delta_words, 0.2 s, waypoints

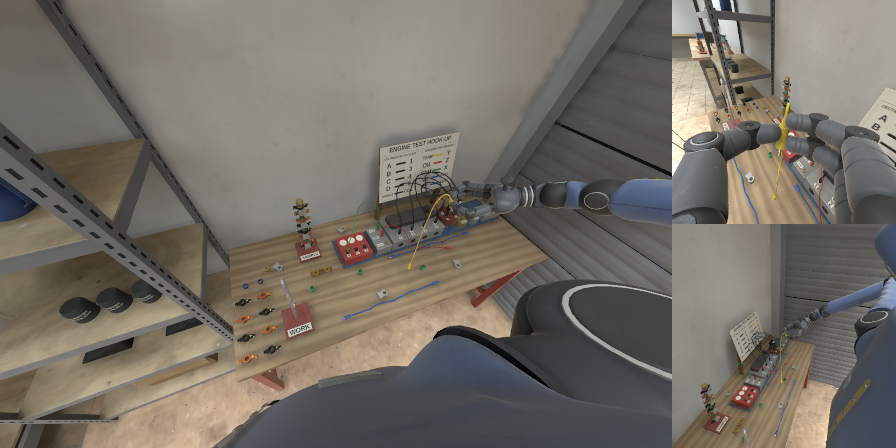R 374 509 540, -91 34 25, 27 0 96, 3, tips 0 -15 159, 15 11 161, -15 12 160. Base. Camera 1011, 0 75 66, 100 1 0

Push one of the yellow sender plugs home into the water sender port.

R right 0 close 3t500516490i500487492m500486492 B500500500
